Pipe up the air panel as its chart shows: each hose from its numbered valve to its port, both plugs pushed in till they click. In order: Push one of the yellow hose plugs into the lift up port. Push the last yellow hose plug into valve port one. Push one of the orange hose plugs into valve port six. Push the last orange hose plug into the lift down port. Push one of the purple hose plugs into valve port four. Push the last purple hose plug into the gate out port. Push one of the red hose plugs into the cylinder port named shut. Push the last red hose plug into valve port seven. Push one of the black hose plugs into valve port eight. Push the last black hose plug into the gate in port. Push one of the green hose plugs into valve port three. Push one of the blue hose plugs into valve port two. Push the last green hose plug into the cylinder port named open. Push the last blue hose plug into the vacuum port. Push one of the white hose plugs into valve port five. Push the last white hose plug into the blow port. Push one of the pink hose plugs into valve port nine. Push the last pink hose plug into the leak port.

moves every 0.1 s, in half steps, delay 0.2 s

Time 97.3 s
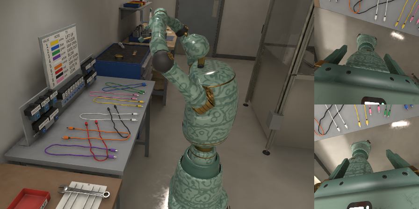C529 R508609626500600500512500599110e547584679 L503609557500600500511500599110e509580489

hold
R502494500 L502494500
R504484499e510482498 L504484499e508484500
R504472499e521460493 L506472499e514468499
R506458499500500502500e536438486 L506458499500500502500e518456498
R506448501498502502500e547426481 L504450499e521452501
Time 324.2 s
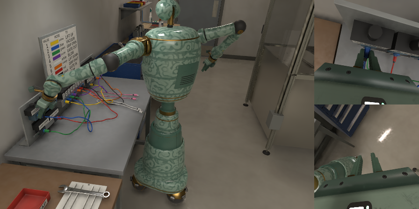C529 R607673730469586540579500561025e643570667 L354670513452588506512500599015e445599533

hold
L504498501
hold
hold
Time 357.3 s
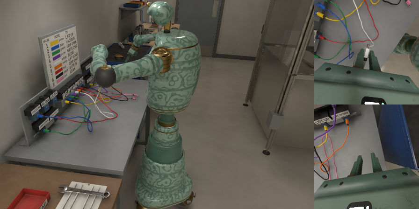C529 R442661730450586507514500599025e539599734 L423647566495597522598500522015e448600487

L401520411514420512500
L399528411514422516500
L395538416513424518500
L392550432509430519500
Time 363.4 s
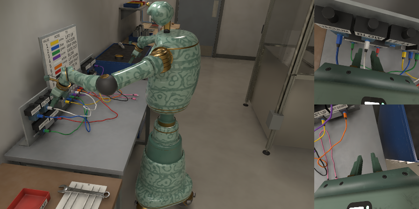C529 R453664728450586507514500599025e550600731 L366662535452587509517500598025e450609486

R623530483e606496423 L612512579484580474500
R613528482e594492418 L599520587483584476500
R595524485e571480430 L589526591481588480500
R571518488e542462454 L583528589482590486500
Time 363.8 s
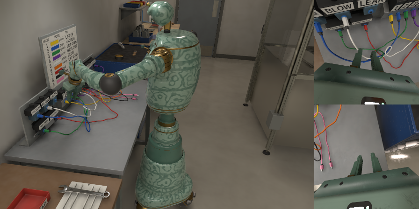C529 R478670724450586508514499599025e575601717 L389659545473594519560501580025e454605482

R540510495e517466479 L579528588487588492500
Re505486495 L574528585493588495500
L575528587500590498500
L575526587504588499500
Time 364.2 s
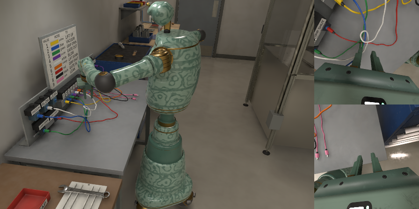C529 R494674722450586507514499599025e586595706 L407665564494598517596501526025e446608491

L577528588510586497500
L577526588515586492500
L581526592518586487500
L586528595520584483500
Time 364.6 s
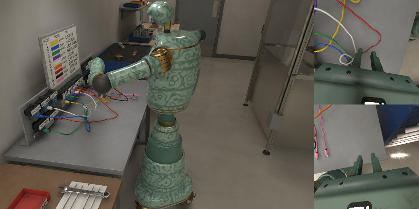C529 R494674722450586507514500599025e585595706 L423671583508598519592500461025e440615503

L586528593517576479500
L583526589513570478500
L571520575510554483500
L554516557506538487500
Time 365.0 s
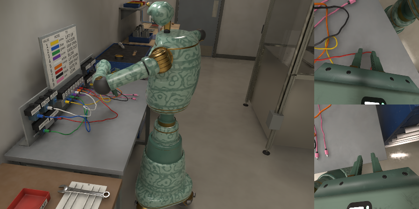C529 R494674722450586507514500599025e585595706 L442677603532593519552500415025e437625521

L528510530503518494500
L509502509502506498500
hold
hold
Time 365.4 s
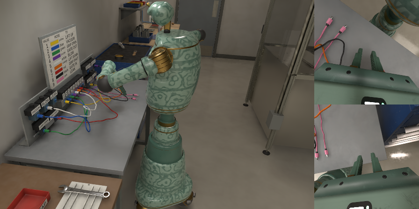C529 R494674722450586507514500599025e585595706 L453681616546588511524500403025e437630537

B500499499
L500500500 B501495490
B503487475
B505479459
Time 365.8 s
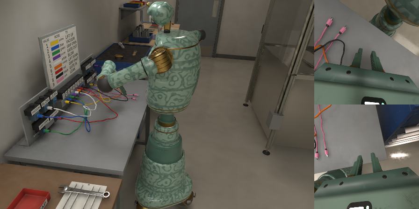C529 R494674722450586507514500599025e586595707 L453681616546588511523500403025e437630538

B506472445
B506467436
B506466435
B506467437
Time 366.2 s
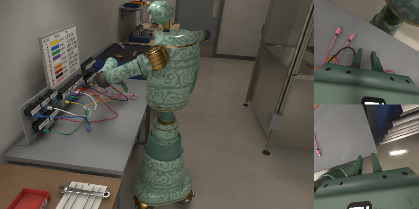C529 R508674733452586513525499597025e597595708 L455681633548588506512500401025e430630557

B505472446
B504479459
B503487476
R499496494
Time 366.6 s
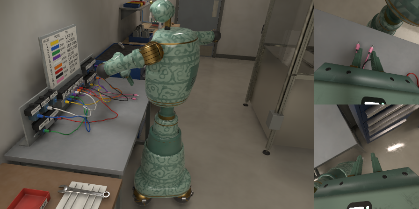C529 R533674749454586521542500591025e616595707 L463681659548588497494500400025e425630589

hold
hold
hold
hold
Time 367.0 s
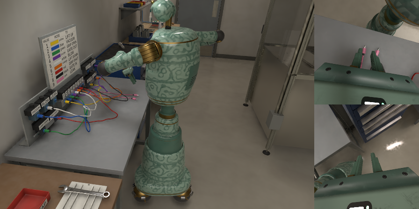C529 R540674751455586523546500589025e621595706 L466681665547588495490500401025e424630597

L503530501498500496500
L504562503499500494500
L504572503499498494500
L501564502
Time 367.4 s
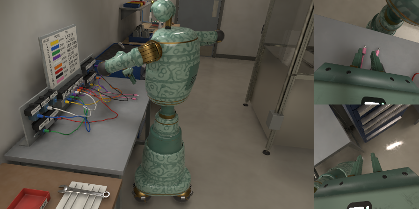C529 R540674751456586523546500589025e621595706 L466683665548587495490500401025e425632597

L500538500
L500512500501500502500
hold
hold
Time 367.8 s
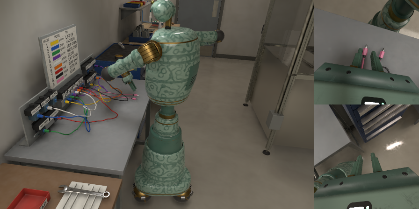C529 R540674751456586523546500589025e621595706 L466696665551586494490499400025e430639597

L504518498
L506536499501500502500
L507542501
L504538500
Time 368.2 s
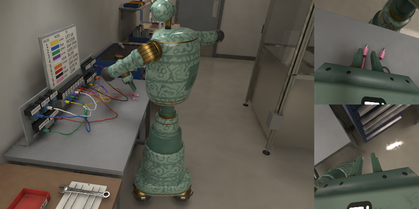C529 R540674751456586523546500589025e621595706 L466698665551586495490500400025e430640597

L502532499
L502522499
L502510499
hold
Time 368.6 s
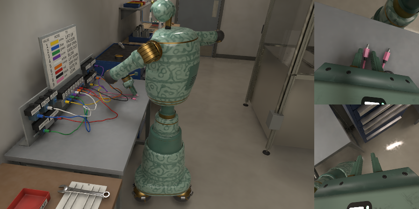C529 R540674751456586523546500589025e621595706 L468706665550586495490500400025e434644597

L499500498
hold
L500500500500500500474
hold
hold
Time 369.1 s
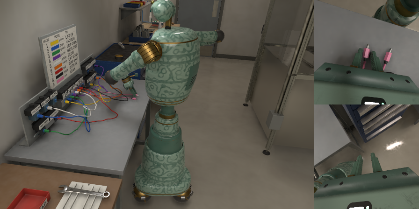C529 R540674751456586523546500589025e621595706 L468708665550586495490500400025e434645597

hold
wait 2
L499472498
L497444499501498502500
L496428502501488506500
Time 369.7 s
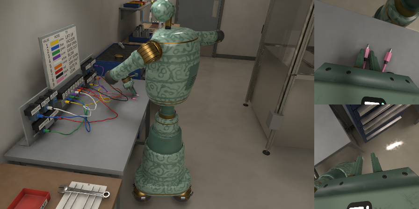C529 R540674751456586523546500589025e621595706 L468708665550586495490500400015e434645597

L492426502500472509500
L483416502498450514500
L473410500497432520500
L462412497494422523500
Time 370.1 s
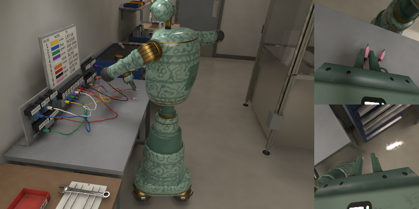C529 R540674751455586523546500589025e621595706 L467694666546589501501501400015e428638594

L452420494489418522500
L438436489487416518500
L427450486487414514500
L421466482487412509500
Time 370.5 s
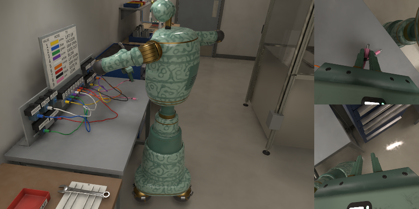C529 R540674751455586523546500589025e621595706 L459676665525595517554501416015e419623588

L418476481489412506500
L416488481492412502500e491474469
L417496480498412501500e494484467
L417500480503410501500
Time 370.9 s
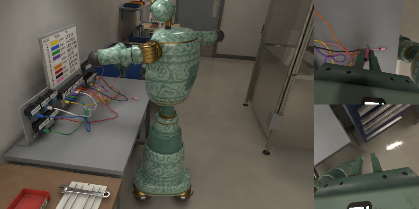C529 R540674751455586523546500589025e621595706 L442667661506598518594500466015e414610583

L416502481508412503500
L414508482512414505500
L411512481516414510500
L409520482516414514500
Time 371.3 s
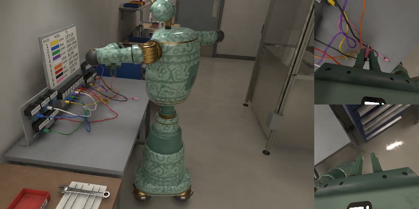C529 R540674751456586523546500589025e621595706 L424667657493598520595500531015e413607576

L410530483516416519500
L408540491516418521500
L410546499512424523500
L418546502507440521500
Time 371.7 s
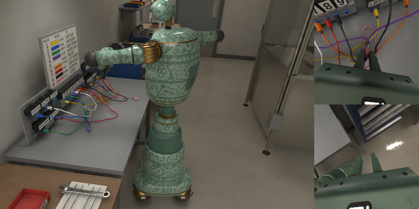C529 R540674751456586524546500589025e621595706 L404672654471594520557500582015e414609572

L432540504504460516500
L444532504503480510500
L457524504500494504500
L478512505
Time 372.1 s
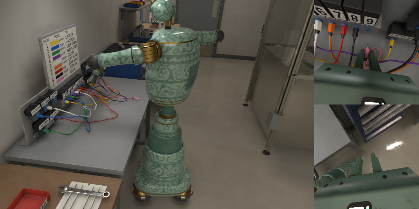C529 R540674751456586523546500589025e621595706 L386681654452588508515500599015e415615579

hold
hold
hold
L499500498
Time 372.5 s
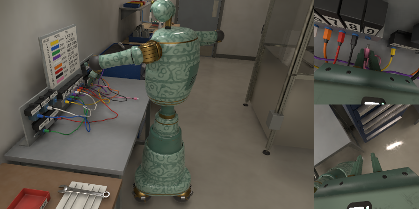C529 R540674751456586523546500589025e621595706 L381684655451587506512500599015e416617582

hold
L497500499
L494500497
L491500496
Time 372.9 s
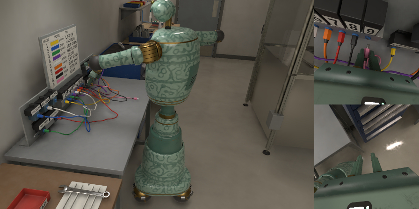C529 R540674751456586523546500589025e621595706 L381684655451587506513500599015e416617582

L490500494
L491500496
L492500497
L491500500
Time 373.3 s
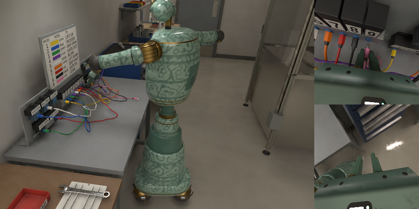C529 R540674751456586523546500589025e621595706 L379685654451587506513500599015e416617581

L489498501
L488498499
L488498502
L489498501
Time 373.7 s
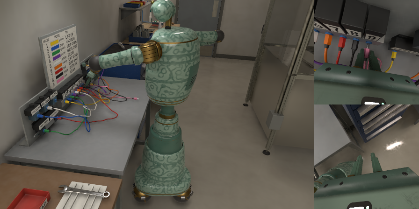C529 R540674751456586523546500589025e621595706 L377685654451587506513500599015e416617581

hold
hold
L485498501
L476498501
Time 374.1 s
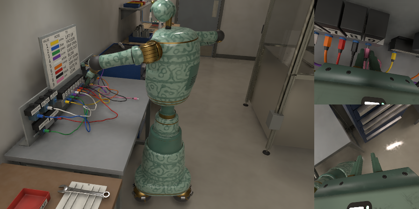C529 R540674751455586524546500589025e621595706 L376685654451587506513500599015e416617582

L472498503
L470498502
L471500501
L480498501
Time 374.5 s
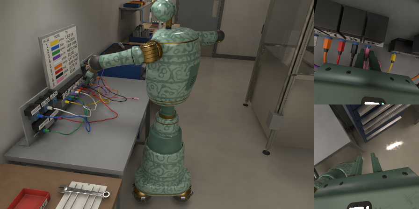C529 R540674751455586524546500589025e621595706 L374685654452588506513500599015e416618583

L487498500
L496498500
L502498499
L505498497
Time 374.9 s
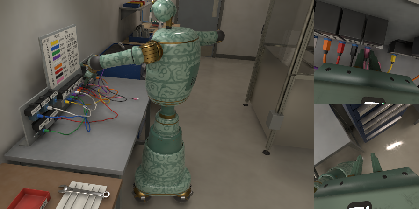C529 R540674751455586524546500589025e621595706 L373685654452588506513500599015e416618583

L506498499
L506498499
hold
hold
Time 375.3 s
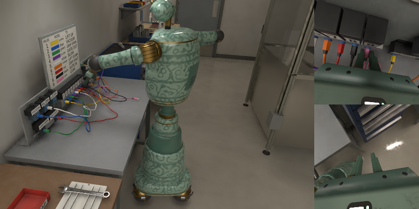C529 R539674751456586523546500589025e621595706 L373685654451587507513500599015e416618582

L506498499500500500510
hold
hold
hold
hold
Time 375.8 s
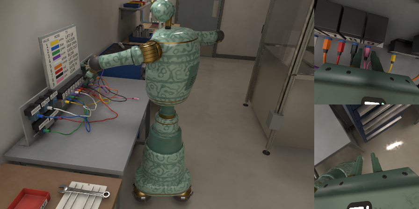C529 R540674751456586523546500589025e621595706 L374685654450587507513500599025e416618582

hold
hold
hold
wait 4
L520476499
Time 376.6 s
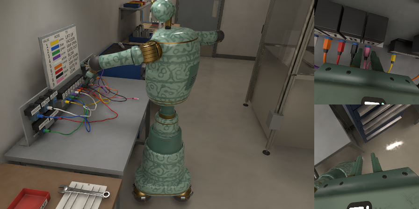C529 R540674751456586523546500589025e621595706 L374685654450587506513500599025e416618582

L540454495499502498500e491470482
L554450495499516494500
L558460495498532488500
L568466496493554481500
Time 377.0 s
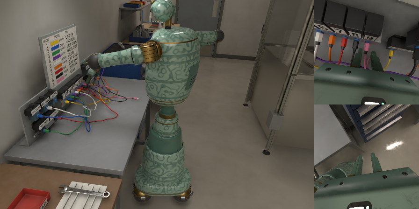C529 R540674751456586523546500589025e621595706 L380678654451587507515500599025e415615580

L579470495490570476500
L583476495486580478500
L581482496484584479500
L580492499482584482500
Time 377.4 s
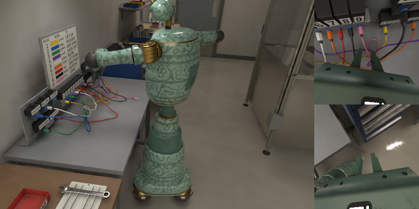C529 R539674751455586523546500589025e621595706 L395672653470593520555500584025e414610571

L578502498482586487500
L575510497485586492500
L572516496488588495500
L569518498492586497500
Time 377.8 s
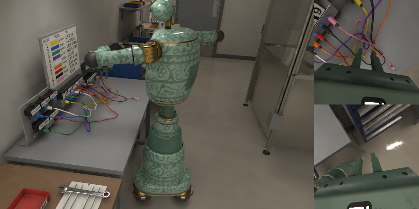C529 R540674751456586523546500589025e621595706 L412671652492598519594501535025e414609569

L567518499497586499500
L569520498501586497500
L567520499505586497500
L569520498510586493500
